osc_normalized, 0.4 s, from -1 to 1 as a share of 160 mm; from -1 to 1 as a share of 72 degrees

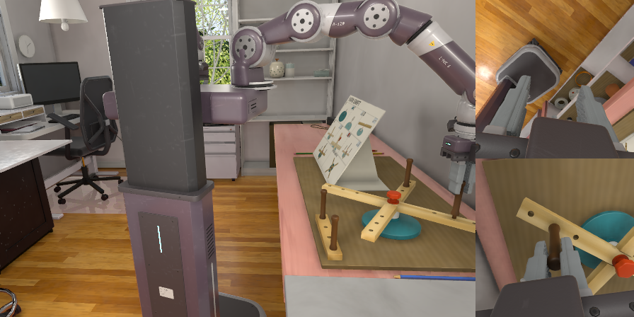R 6 -715 161, 0 2 -100, -36 93 2, 17. L 442 189 313, 0 0 -100, 64 -76 0, 56. Base. Camera -829 -474 472, 89 34 -30, 35 -94 -4

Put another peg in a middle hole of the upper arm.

[-0.006, -0.001, -0.118, 0.018, -0.003, 0.000, 0.77, 0.000, 0.000, 0.000, 0.000, 0.000, 0.000, -0.19, 0.000, 0.000, 0.000]
